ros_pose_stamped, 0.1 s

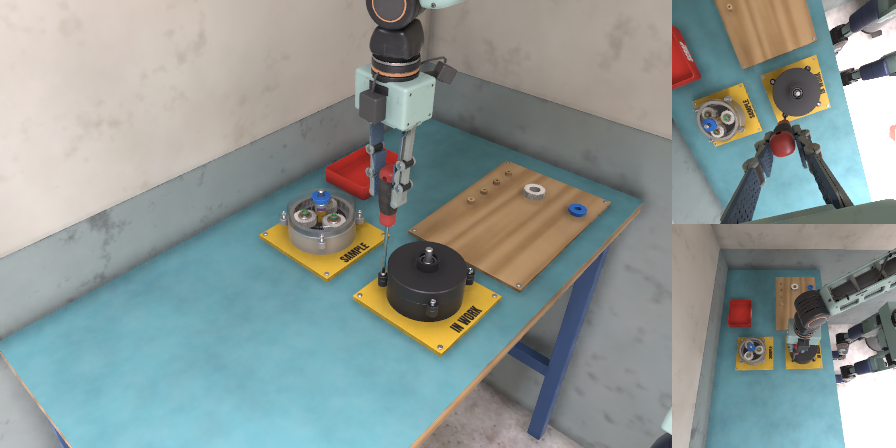R 548 136 1092, 1 0 -100, -100 7 -1, 32. Base. Camera 83 720 1583, 56 -57 -60, -72 -70 -1
pose: {position: {x: 0.5477, y: 0.1359, z: 1.0920}, orientation: {x: -0.680, y: 0.733, z: -0.004, w: 0.003}}
gripper: {position: 0.0316}
base: {forward: 0.0000, left: 0.0000, turn_left: 0.000}

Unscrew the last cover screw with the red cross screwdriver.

pose: {position: {x: 0.5490, y: 0.1366, z: 1.0907}, orientation: {x: -0.841, y: 0.541, z: -0.003, w: 0.004}}
gripper: {position: 0.0002}
